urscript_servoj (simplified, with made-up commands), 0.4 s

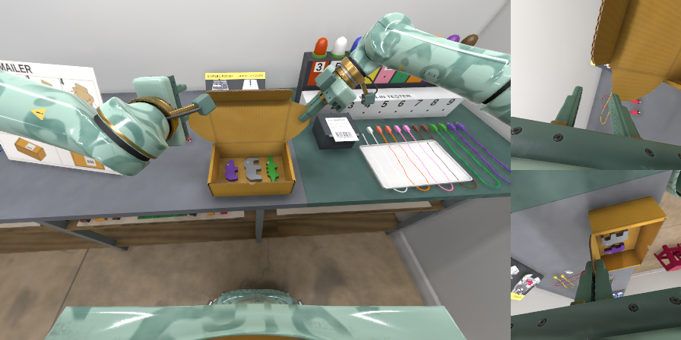R joints 102 40 -89 80 146 -84 -34, 578 -133 166, -6 60 -80, -100 -7 2, 2. L joints 130 40 -120 141 59 -104 58, 528 158 246, 93 1 -36, -36 -3 -93, 40. Torso joints 247. Base. Head 0 54. Camera 179 0 471, 58 0 -81, 0 -100 0
right: servoj([1.7863, 0.7008, -1.5585, 1.4014, 2.5521, -1.4693, -0.5954])
right: rq_move(250)
left: servoj([2.2691, 0.7007, -2.0980, 2.4695, 1.0329, -1.8226, 1.0119])
left: rq_move(162)
set_torso([0.247])
set_base([0.000, 0.000, 0.0000])
set_head([-0.0010, 0.9496])

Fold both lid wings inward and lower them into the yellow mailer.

right: servoj([1.7865, 0.7009, -1.5584, 1.4008, 2.5535, -1.4702, -0.5956])
right: rq_move(252)
left: servoj([2.3250, 0.8863, -2.0500, 2.4329, 1.1309, -1.4359, 0.6762])
